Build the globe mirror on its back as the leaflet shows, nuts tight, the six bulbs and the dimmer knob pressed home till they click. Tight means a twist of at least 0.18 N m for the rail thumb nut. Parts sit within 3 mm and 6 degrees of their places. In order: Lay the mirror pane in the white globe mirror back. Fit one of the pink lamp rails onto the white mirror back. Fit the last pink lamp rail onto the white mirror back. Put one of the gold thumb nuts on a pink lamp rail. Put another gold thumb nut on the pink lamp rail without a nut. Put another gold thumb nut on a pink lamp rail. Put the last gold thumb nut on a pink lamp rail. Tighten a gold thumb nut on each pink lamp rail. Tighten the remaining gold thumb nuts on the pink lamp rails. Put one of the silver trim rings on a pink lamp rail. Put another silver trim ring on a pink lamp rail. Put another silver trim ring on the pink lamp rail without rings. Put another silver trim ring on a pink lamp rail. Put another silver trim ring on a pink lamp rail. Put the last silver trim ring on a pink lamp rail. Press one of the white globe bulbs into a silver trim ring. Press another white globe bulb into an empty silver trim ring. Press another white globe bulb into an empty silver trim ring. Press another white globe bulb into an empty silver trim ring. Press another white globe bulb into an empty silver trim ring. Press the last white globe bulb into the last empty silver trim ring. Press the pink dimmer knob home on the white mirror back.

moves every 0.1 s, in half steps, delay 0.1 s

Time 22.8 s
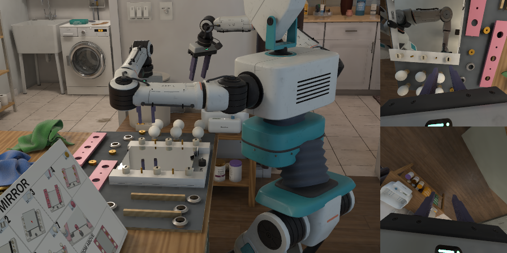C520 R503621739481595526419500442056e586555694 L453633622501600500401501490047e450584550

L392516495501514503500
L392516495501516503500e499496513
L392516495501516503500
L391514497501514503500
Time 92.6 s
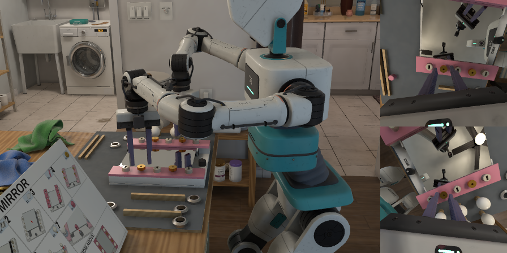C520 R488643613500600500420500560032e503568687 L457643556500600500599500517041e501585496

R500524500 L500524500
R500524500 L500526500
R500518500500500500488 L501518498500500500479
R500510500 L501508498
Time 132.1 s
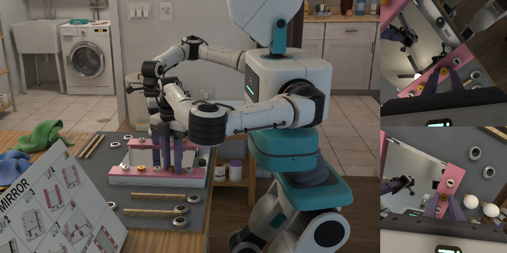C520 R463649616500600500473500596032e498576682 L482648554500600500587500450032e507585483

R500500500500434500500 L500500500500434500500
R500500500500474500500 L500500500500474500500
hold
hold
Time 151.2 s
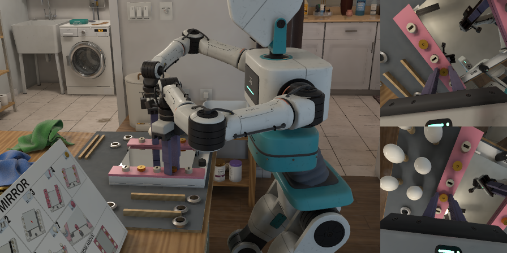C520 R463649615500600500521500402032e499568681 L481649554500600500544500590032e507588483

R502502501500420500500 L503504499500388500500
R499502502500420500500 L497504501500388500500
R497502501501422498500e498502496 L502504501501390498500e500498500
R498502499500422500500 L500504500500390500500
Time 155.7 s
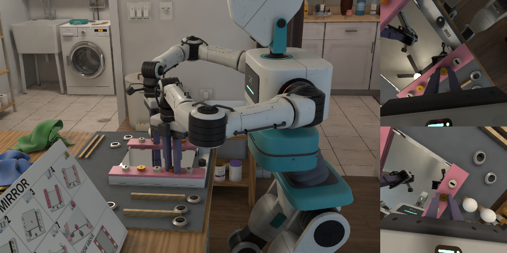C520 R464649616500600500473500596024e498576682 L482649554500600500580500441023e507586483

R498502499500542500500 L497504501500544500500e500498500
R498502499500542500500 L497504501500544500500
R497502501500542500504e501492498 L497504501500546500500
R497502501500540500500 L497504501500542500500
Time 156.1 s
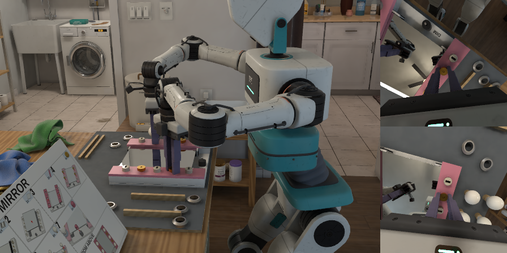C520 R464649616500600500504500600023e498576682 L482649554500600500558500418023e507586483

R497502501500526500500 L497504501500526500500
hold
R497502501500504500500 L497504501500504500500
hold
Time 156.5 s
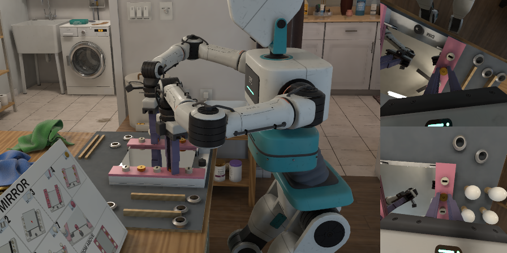C520 R464649615500600500518500598023e498575682 L482649554500600500545500411023e507586483

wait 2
R497502501500520500500 L497504501500520500500
R497502501500538500500 L497504501500538500500
R499502502500544500500 L497504501500544500500
R500502500500546500500 L497504501500544500500e500498500
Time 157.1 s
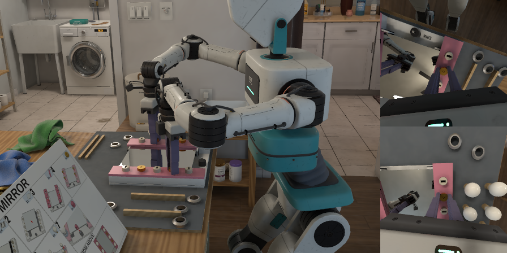C520 R464649615500600500531500595024e498575682 L482649554500600500532500405023e507586483

R500502500500546500500 L497504501500544500500
R500502500500542500500 L497504501500542500500
R499502502500526500500 L497504501500528500500
hold
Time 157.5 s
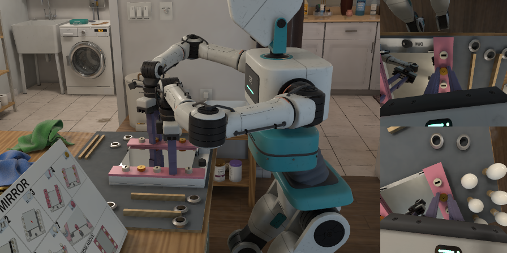C520 R464649615500600500560500580025e498574682 L482649554500600500501500400023e507586483

hold
L497504501500520500500
L497504501500538500500
L497504501500544500500
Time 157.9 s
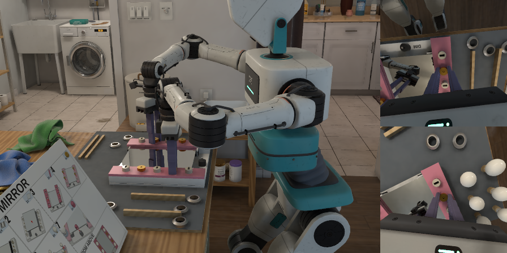C520 R463649615500600500563500578025e498574682 L482649554500600500492500400023e507586483

L497504501500544500500
L497504501500546500500
L497504501500544500500
L497504501500530500500e501498498
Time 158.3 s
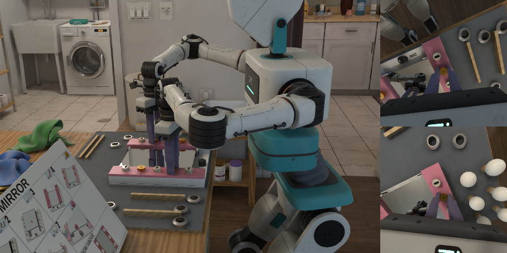C520 R463649615500600500563500578025e498574682 L482649554500600500462500408024e507587483

hold
hold
hold
L497504501500522500500
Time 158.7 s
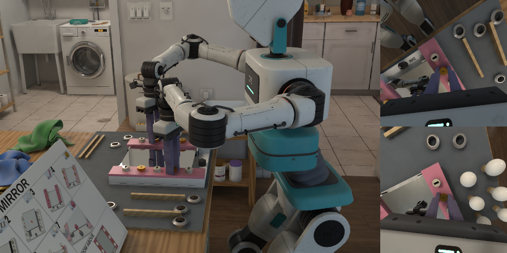C520 R463649615500600500563500578025e498574682 L482649554500600500452500412024e507586483

L497504501500540500500
L499504502502548501500
L500504500500548500504
L500504500500548500500
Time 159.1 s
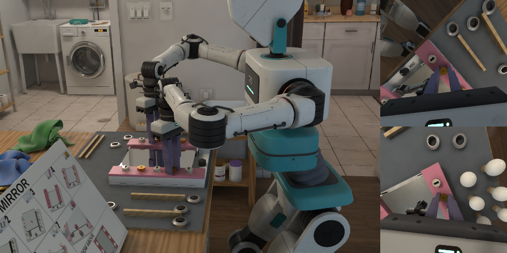C520 R463649615500600500563500578025e498574682 L482649554500600500434500425025e507587483

L497504501500544500500
L497504501500528500500
hold
hold
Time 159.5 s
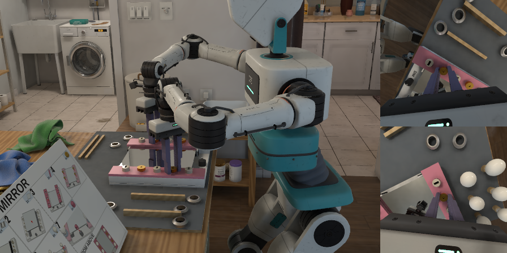C520 R463649615500600500563500578025e498574682 L482649554500600500416500445025e507587483

L497504501500504500500
hold
hold
L500500500500500500500
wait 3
R499502502500500500513 L500500500500500500513
hold
hold
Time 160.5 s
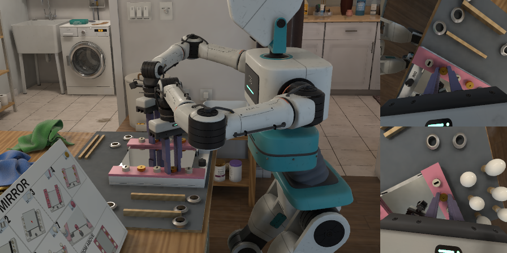C520 R463649615500600500563500578025e498574682 L482649554500600500416500446025e507587483

hold
hold
hold
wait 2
R502490501 L497490501
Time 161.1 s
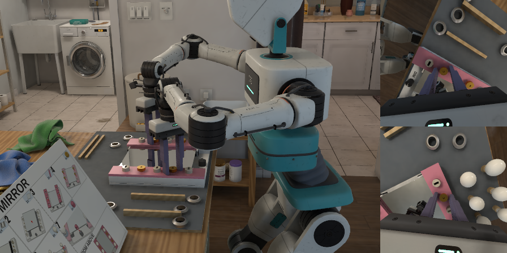C520 R463649616500600500563500578037e498574682 L482649554500600500416500446038e507587483

R499476502500500500518 L497476501500502500500
R485466503 L500454500
R467466509 L500442500
R441476519 L500448500
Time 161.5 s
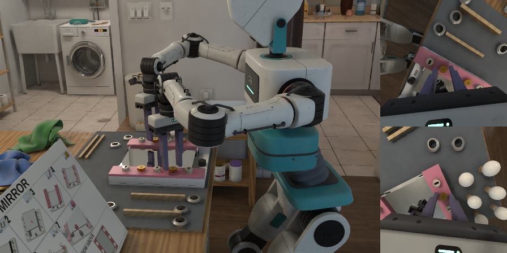C520 R462645616500600500563500578038e498573682 L482643554500600500415500447038e507584484

R420488528 L500466500
R408496532 L500484500
R403500532
R403504532
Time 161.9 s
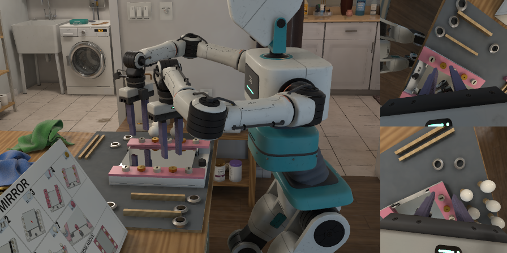C520 R446641621501600500563500578055e496573678 L482635554500600500415500447038e507581484

R409508530
R425518526
R445530519
R469532510
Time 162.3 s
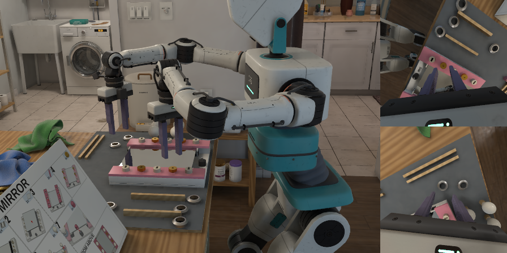C520 R427643628501600499563500578055e491576667 L482635554500600500415500447038e507581484

R489526503
R497518501
R500510500
R500504500
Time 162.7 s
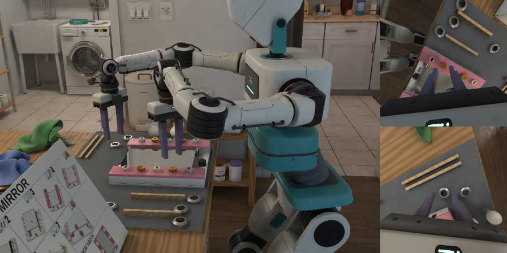C520 R423649629500600500563500578055e490580664 L482635554500600500415500447038e507581484

hold
hold
R500512500
R500526500
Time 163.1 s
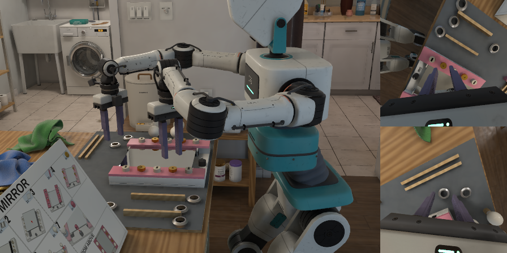C520 R423649629500600500563500578055e490580664 L482635554500600500415500447038e507581484

R503540499
R503544499
R502532501
R500516500
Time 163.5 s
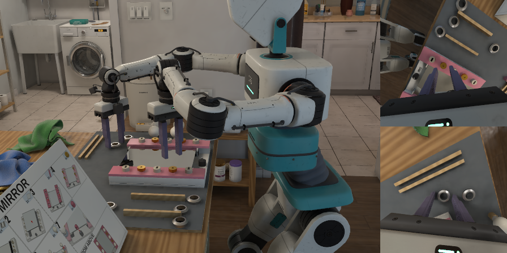C520 R424658629500600500563500578055e490583665 L482635554500600500415500447038e507581484

R500506500
hold
hold
R500500500500500500480
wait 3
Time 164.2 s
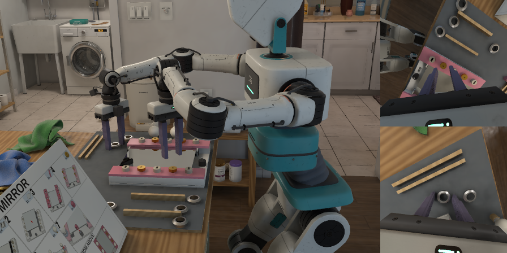C520 R424659629500600500563500578055e489584665 L482635554500600500415500447038e507581484

hold
hold
R500494500
R500482500500500500492
R505460499
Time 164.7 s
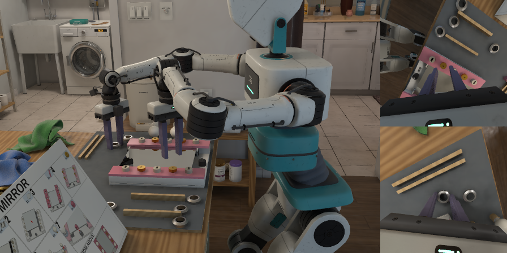C520 R424659629500600500563500578041e490584665 L482635554500600500415500447038e507581484

R513438494e505460507
R531434486e511456520
R556444475
R576458465
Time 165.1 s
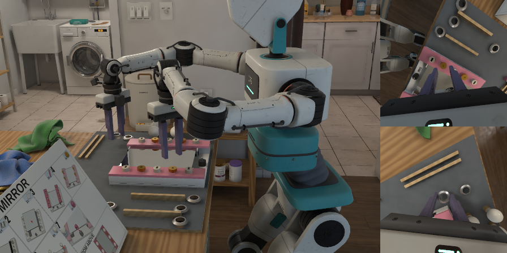C520 R427647628499600500563500578041e491577668 L482635554500600500415500447038e507581484

R586470462
R584484463
R571498469
R547512479
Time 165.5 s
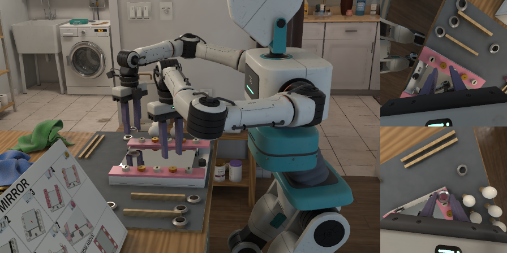C520 R444640620499600500563501578041e495572676 L482635554500600500415500447038e507581484

R523520488
R507520495
R501514498
R500508500
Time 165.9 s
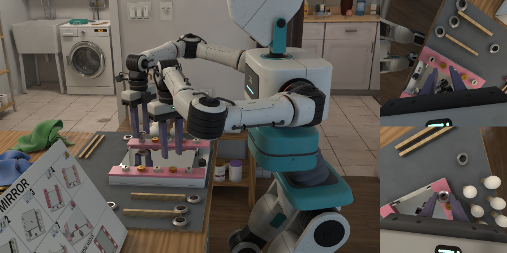C520 R451643617500600500563500578041e496573677 L482635554500600500415500447038e507581484

hold
hold
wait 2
R500504500
R500506500
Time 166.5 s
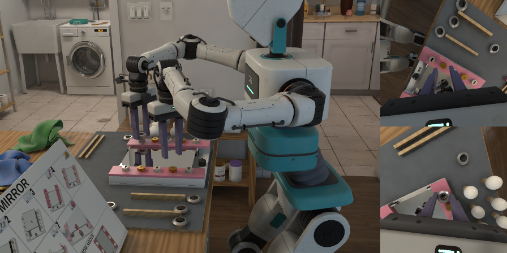C520 R451644617500600500563500578041e496574677 L482635554500600500415500447038e507581484

R500508500
R500508500
R500510500
R500510500
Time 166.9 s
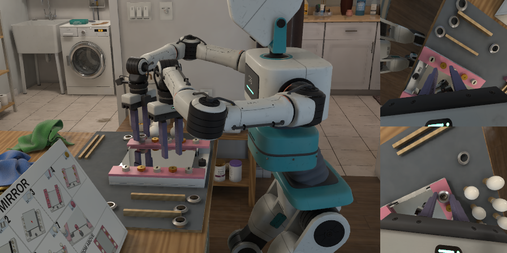C520 R451646617500600500563500578041e496574677 L482635554500600500415500447038e507581484

R500510500
R500510500
R500510500
R500508500
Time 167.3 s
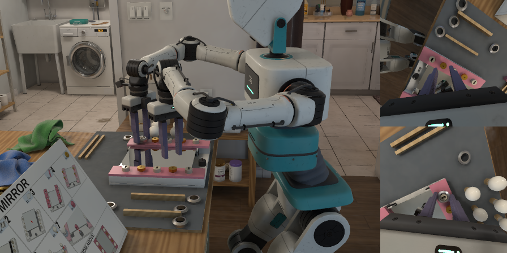C520 R451648617500600500563500578041e495575677 L482635554500600500415500447038e507581484

hold
hold
R500502500500500500513
hold
hold
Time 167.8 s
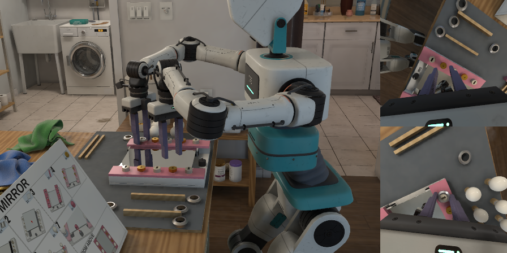C520 R451649617500600500563500578041e495576677 L482635554500600500415500447038e507581484

hold
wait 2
R502488501
R501474503
R490462513500500500503
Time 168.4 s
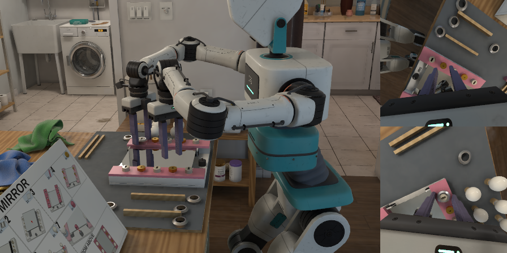C520 R451648617500600500563500578054e495575677 L482635554500600500415500447038e507581484

R480462530
R465476556
R455492578e514498524
R449504588e514504524
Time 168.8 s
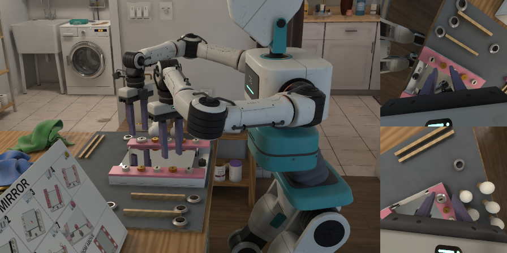C520 R447641624500600500563500578057e497573680 L482635554500600500415500447038e507581484

R447508587e509508517
R455518578
R464526562
R476528537
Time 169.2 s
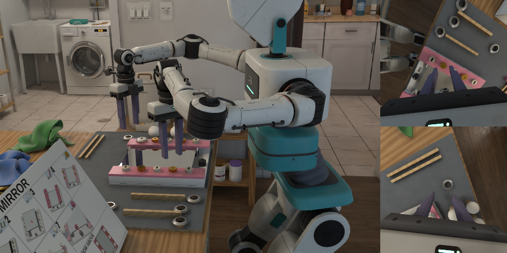C520 R436643642501600500563500578057e499575683 L482635554500600500415500447038e507581484

R489526515
R498518503
R500510500
hold
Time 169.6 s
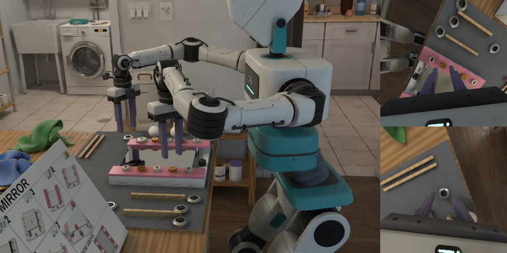C520 R433648647500600500563500578057e498578684 L482635554500600500415500447038e507581484

hold
hold
R503512499
R504526498
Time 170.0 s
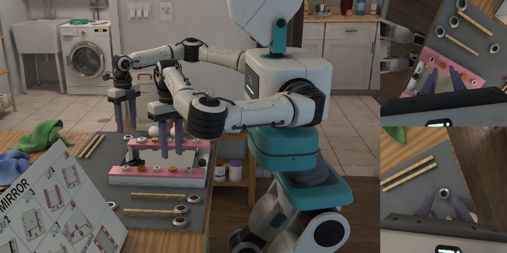C520 R433649647500600500563500578057e498578684 L482635554500600500415500447038e507581484

R503540499
R502542501
R502532501
R500518500
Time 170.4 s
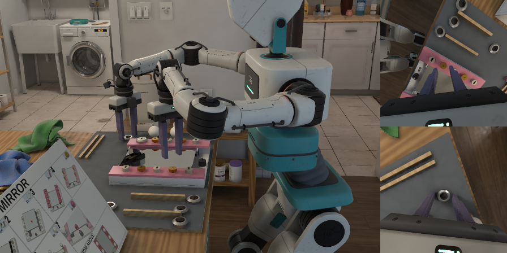C520 R434657647500600500563500578057e498581684 L482635554500600500415500447038e507581484

hold
R500502500
R500500500500500500479
hold
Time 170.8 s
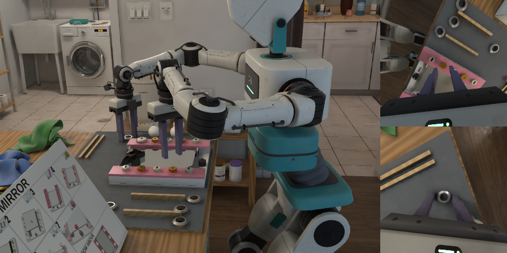C520 R433659647500600500563500578057e498582684 L482635554500600500415500447038e507581484

hold
hold
R500496500
R500484500
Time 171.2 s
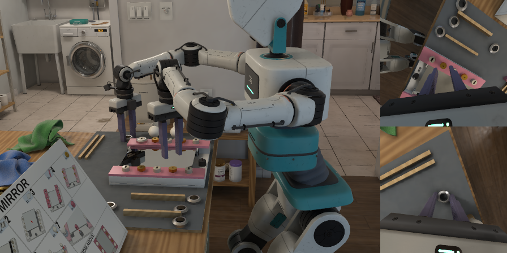C520 R434659647500600500563500578041e498582684 L482635554500600500415500447038e507581484

R500466500500500500493
R501436498
R505412496
R521418484
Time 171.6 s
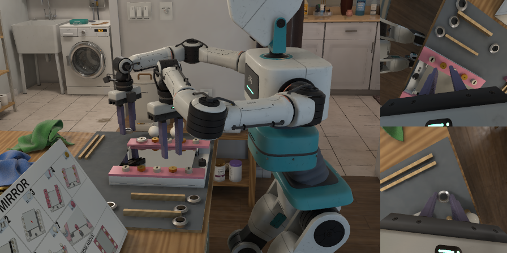C520 R434648647500600500563500578041e499579684 L482635554500600500415500447038e507581484

R543438469
R566464450e518474517
R581484436e516480516
R587496433e512488511
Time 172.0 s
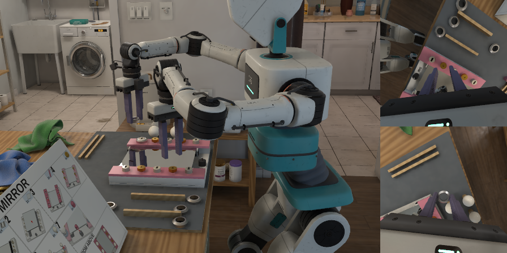C520 R445637638499600501563500578041e502572687 L482635554500600500415500447038e507581484

R588498431
R589500429
R587502430
R578512436
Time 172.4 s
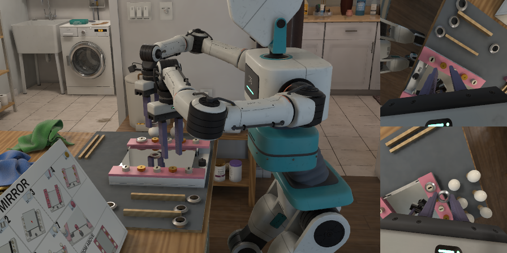C520 R464636623499600501563500578041e503570688 L482635554500600500415500447038e507581484

R564526449
R539532469
R516532488
R504524498
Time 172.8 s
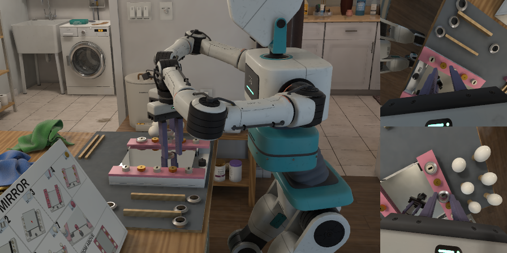C520 R476641614500600501563500578041e501570685 L482635554500600500415500447038e507581484

R500514500
hold
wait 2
R500500500
R500504500
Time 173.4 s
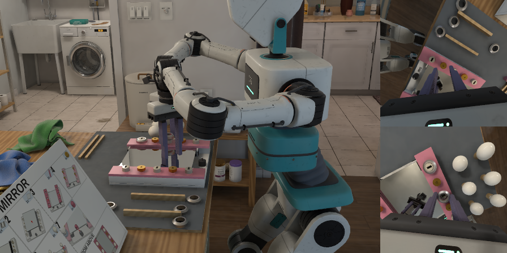C520 R476644614500600500563500578041e500572685 L482635554500600500415500447038e507581484

R498508499e500496500
R499510497
R501508498
R502508501
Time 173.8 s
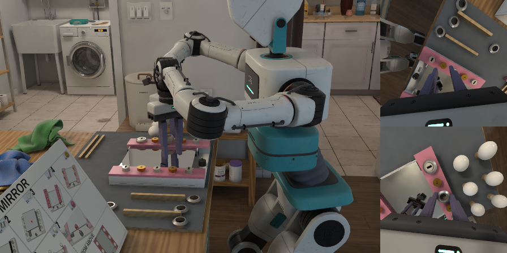C520 R476646614500600500563500578041e500572685 L482635554500600500415500447038e507581484

R499510502
R500510500
R500510500
R500508500
